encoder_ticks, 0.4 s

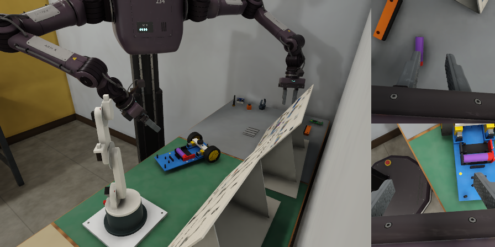R joints 62 63 -97 119 -40 4 -142, 322 -78 146, -9 63 -77, 99 15 0, 110. L joints 68 98 -103 78 -45 21 -136, 316 630 126, 22 -14 -97, -52 -85 1, 34. Torso joints 834. Base. Camera 1113 -243 546, -83 33 -45, 37 93 0
2751,2760,939,3403,1591,2096,429,110,2817,3159,872,2931,1533,2288,502,34,834,0,0,2048

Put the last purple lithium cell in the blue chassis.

2749,2773,938,3405,1595,2103,419,110,2820,3172,878,2955,1529,2274,506,34,834,4,25,2049
